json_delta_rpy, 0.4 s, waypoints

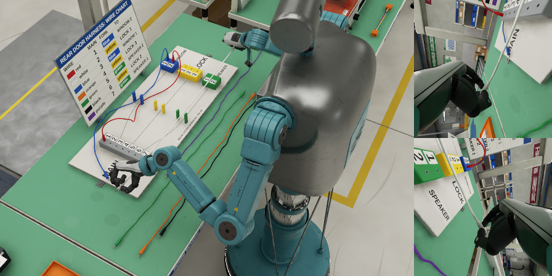R 441 -379 109, 17 -56 -81, 98 5 17, 0, tips 18 36 106, 19 56 108, 6 45 63. L 444 423 110, 17 57 -80, -98 6 -17, 0, tips 18 -36 106, 19 -56 107, 7 -45 63. Base. Camera -252 1070 1443, 32 -56 -77, -87 -49 -1

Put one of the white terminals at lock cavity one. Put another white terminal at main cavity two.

{"right": {"position": {"x": 93.3, "y": -19.7, "z": -1.2}, "rotation": {"roll": -0.1, "pitch": -3.4, "yaw": 1.2}, "thumb": {"thumb_x": 1.0, "thumb_y": 10.0, "thumb_z": -4.9}, "index": {"index_x": 2.2, "index_y": -10.1, "index_z": -5.8}, "middle": {"middle_x": 0.0, "middle_y": 0.0, "middle_z": 0.6}}, "left": {"position": {"x": 94.3, "y": -19.1, "z": -2.1}, "rotation": {"roll": -0.4, "pitch": -3.4, "yaw": -1.1}, "thumb": {"thumb_x": 1.2, "thumb_y": -9.9, "thumb_z": -4.8}, "index": {"index_x": 1.8, "index_y": 9.2, "index_z": -4.8}, "middle": {"middle_x": 0.0, "middle_y": -0.1, "middle_z": 0.0}}, "base": {"forward": 0.1, "left": 0.0, "turn_left": 0.0}}
